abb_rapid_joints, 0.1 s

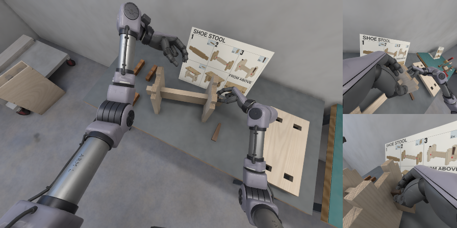R joints 13 13 99 54 -63 22, 579 -189 148, 7 79 -60, 100 -6 4, 10, tips 15 33 125, 21 59 125, 5 58 126, -12 44 55, -28 40 51. L joints 59 -5 60 60 -104 20, 618 17 339, -63 -63 -46, -77 59 24, 36, tips 15 -21 124, 23 -72 125, 5 -72 125, -11 -40 66, -27 -37 60. Torso joints 474. Base. Camera 216 6 781, 36 4 -93, 11 -99 0
T_ROB_R: MoveAbsJ [13.4,13.5,99.1,53.9,-62.9,22.0], vmax, fine, tool0;
T_ROB_R: g_MoveTo 10.1;
T_ROB_R: Set_thumb [15.5,33.4,124.5];
T_ROB_R: Set_index [21.5,58.7,125.4];
T_ROB_R: Set_middle [5.0,58.2,125.6];
T_ROB_R: Set_ring [-11.8,43.5,55.3];
T_ROB_R: Set_little [-27.7,40.0,50.6];
T_ROB_L: MoveAbsJ [58.9,-4.6,60.2,60.0,-104.5,20.0], vmax, fine, tool0;
T_ROB_L: g_MoveTo 36.0;
T_ROB_L: Set_thumb [14.9,-21.2,124.4];
T_ROB_L: Set_index [22.7,-72.0,125.3];
T_ROB_L: Set_middle [5.0,-72.2,125.1];
T_ROB_L: Set_ring [-11.3,-40.1,66.0];
T_ROB_L: Set_little [-27.0,-37.3,59.5];
Set_torso [474.0];
Set_base [0.0,0.0,0.0];

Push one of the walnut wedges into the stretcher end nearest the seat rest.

T_ROB_R: MoveAbsJ [13.5,13.7,99.3,54.0,-63.1,22.2], vmax, fine, tool0;
T_ROB_R: g_MoveTo 13.1;
T_ROB_R: Set_thumb [15.4,31.4,124.5];
T_ROB_R: Set_index [21.5,61.9,125.4];
T_ROB_R: Set_middle [5.0,61.4,125.7];
T_ROB_R: Set_ring [-11.6,43.6,55.2];
T_ROB_R: Set_little [-27.4,39.7,50.8];
T_ROB_L: Set_thumb [14.8,-20.9,124.4];
T_ROB_L: Set_index [22.8,-72.0,125.3];
T_ROB_L: Set_middle [5.0,-72.3,125.0];
T_ROB_L: Set_ring [-11.4,-40.3,65.8];
T_ROB_L: Set_little [-27.0,-37.3,59.6];
Set_base [0.0,-0.2,0.0];
